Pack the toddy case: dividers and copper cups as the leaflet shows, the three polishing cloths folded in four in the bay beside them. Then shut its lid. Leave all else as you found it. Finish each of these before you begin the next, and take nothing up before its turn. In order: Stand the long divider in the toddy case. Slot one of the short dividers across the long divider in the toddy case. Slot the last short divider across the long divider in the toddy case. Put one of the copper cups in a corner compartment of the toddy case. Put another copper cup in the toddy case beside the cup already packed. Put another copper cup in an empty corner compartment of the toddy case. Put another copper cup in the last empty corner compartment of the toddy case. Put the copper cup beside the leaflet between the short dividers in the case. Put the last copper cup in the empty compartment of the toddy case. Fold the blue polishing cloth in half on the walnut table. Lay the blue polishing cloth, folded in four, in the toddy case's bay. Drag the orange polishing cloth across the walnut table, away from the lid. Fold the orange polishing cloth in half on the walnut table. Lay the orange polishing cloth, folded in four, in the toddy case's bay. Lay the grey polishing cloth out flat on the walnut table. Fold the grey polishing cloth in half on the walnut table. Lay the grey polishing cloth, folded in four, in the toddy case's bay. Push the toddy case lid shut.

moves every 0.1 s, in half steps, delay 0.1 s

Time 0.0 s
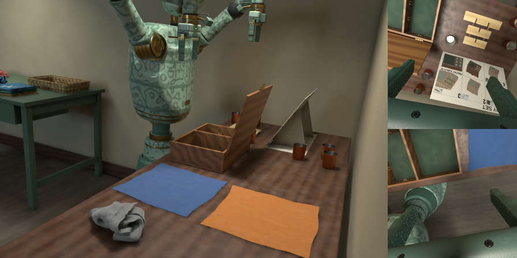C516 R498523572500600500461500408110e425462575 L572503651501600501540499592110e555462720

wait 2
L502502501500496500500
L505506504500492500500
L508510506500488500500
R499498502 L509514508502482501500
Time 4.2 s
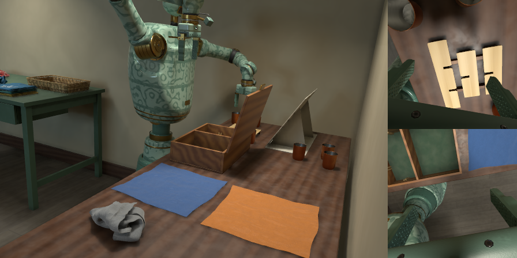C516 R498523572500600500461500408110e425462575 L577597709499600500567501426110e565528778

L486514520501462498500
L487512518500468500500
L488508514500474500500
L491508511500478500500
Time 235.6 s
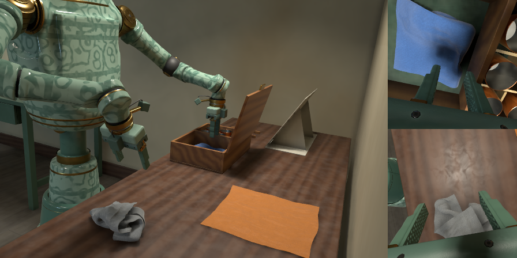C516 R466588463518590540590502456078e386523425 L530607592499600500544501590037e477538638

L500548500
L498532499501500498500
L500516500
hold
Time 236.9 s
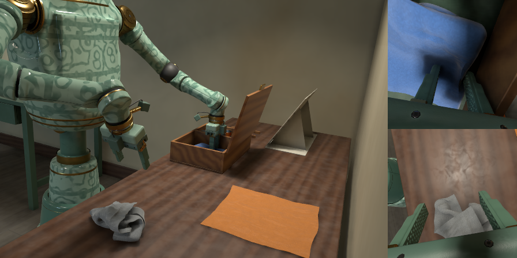C516 R466588463518590540590502456078e386523425 L530621591500600500544500590037e475543633

L500502500
L500504500
L500504500
L499504502500500500497
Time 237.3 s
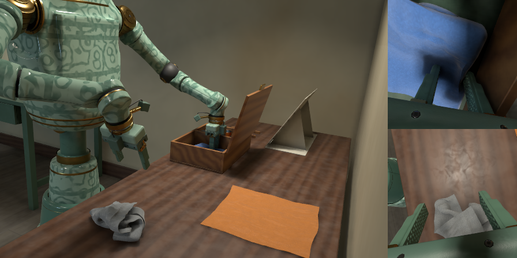C516 R466588463518590540590502456078e386523425 L530622591500600500544500590037e475543632

L500504500500500500508
L500506500
L500506500
hold
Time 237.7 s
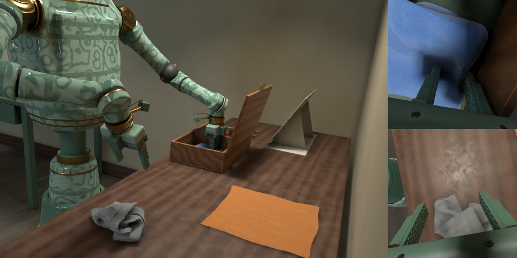C516 R466588463518590540590502456078e386523425 L530623591500600500544500590035e475544632

L497504500
L499504502500500500494
L500506500
hold
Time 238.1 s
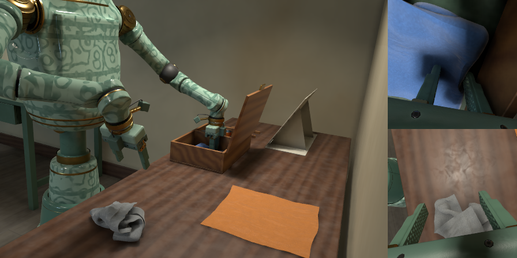C516 R466588463518590540590502456078e386523425 L530623591500600500544500590029e475544631

L499504502
L499504502501500498494
hold
L500504503500500500493
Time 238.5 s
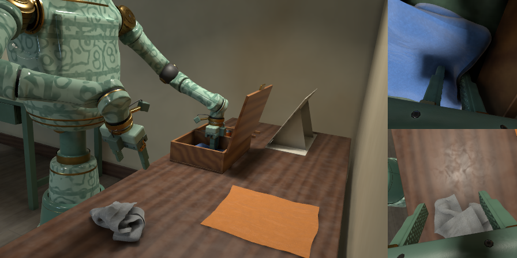C516 R466588463518590540590502456078e386523425 L530624591500600500544500590024e475544632

hold
L500504503500500500491
L499504502501500498491
L499504502501500498495
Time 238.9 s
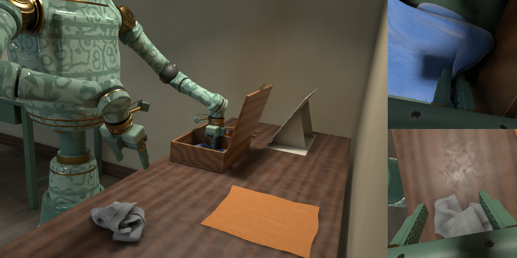C516 R466588463518590540590502456078e386523425 L530623591500600500544500590007e475544632

hold
hold
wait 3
L497492497
L494484492
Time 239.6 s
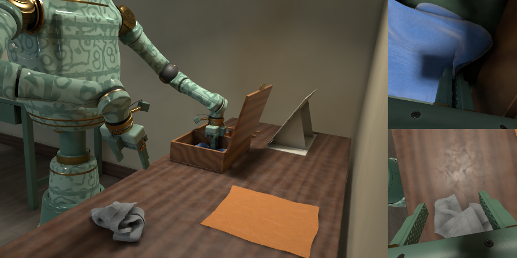C516 R466588463518590540590502456078e386523425 L530623591501600500544500590004e475544632

L492470485
L490458481
L490446478
L488442477
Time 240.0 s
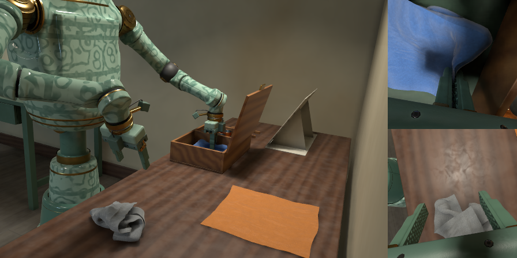C516 R466588463518590540590502456078e386523425 L528615587501600500544499590004e475542634

L489438475500500503500
L490438478
L491436479
L490438481
